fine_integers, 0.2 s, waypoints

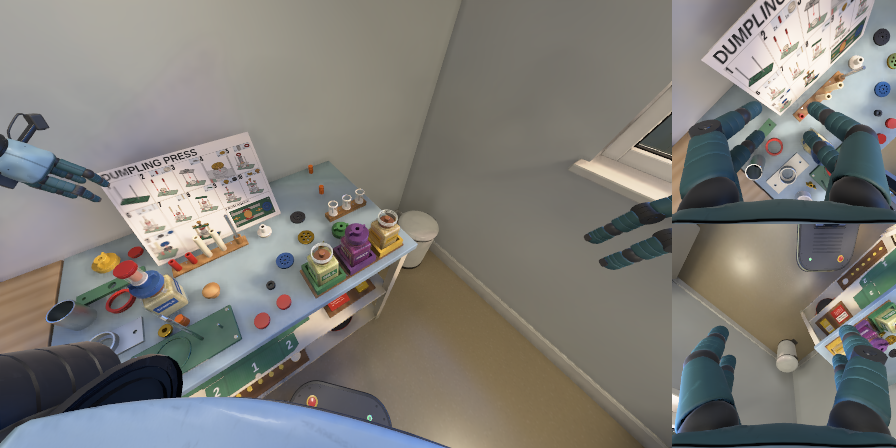R 342 -334 413, 0 0 -100, 0 100 0, 112, tips 19 -66 131, 19 66 131, -19 66 131, -19 -66 131. L 380 634 309, 38 -1 -93, 0 -100 1, 46, tips 19 32 131, 19 -31 131, -19 -30 131, -19 31 131. Base. Head 12 50. Camera 127 17 636, 63 13 -77, 21 -98 0
34238,-33418,41331,-10,31399,-9,11170,1857,-6591,13113,1857,6574,13120,-1857,6574,13120,-1857,-6576,13119,37973,63366,30910,30687,108,6046,4645,1878,3191,13059,1857,-3074,13078,-1857,-3048,13072,-1857,3063,13054,0,0,0,2109,8713

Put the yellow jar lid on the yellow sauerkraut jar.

34257,-33426,41321,-2,31421,34,11170,1857,-6583,13117,1857,6567,13123,-1857,6567,13123,-1857,-6567,13123,35426,73627,23331,30838,6236,7454,4515,1879,2989,13082,1857,-3164,13073,-1857,-3138,13067,-1857,3153,13049,25,-30,-2,2130,8721
